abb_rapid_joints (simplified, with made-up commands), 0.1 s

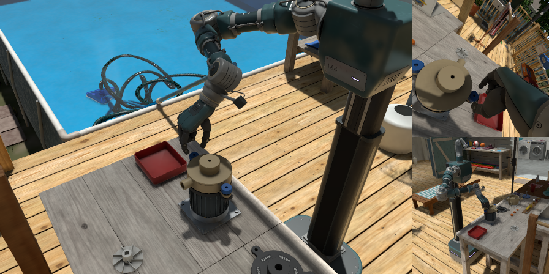R joints 59 58 -75 128 35 -79 74, 481 -149 190, 1 1 -100, 100 -6 1, 23, tips 15 21 124, 15 73 125, 6 43 74, -10 40 66, -22 39 59. Torso joints 782. Base. Camera 907 528 856, -44 -65 -62, -82 57 0
MoveAbsJ [59.5,58.2,-74.8,127.7,35.2,-78.6,74.0], v10, fine, tool0;
g_MoveTo 22.6;
Set_thumb [14.6,20.6,124.3];
Set_index [15.4,72.9,125.4];
Set_middle [6.0,43.4,74.2];
Set_ring [-9.8,40.3,66.4];
Set_little [-21.7,38.7,59.2];
Set_torso [782.3];
Set_base [0.0,0.0,0.0];

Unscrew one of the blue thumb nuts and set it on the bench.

MoveAbsJ [57.9,55.3,-75.0,126.7,32.0,-84.6,81.2], v150, fine, tool0;
g_MoveTo 22.0;
Set_thumb [14.4,20.7,124.3];
Set_index [15.3,73.1,125.4];
Set_middle [6.3,43.8,74.6];
Set_ring [-9.8,40.4,65.8];
Set_little [-21.0,38.7,59.1];
Set_base [0.2,-0.1,0.0];
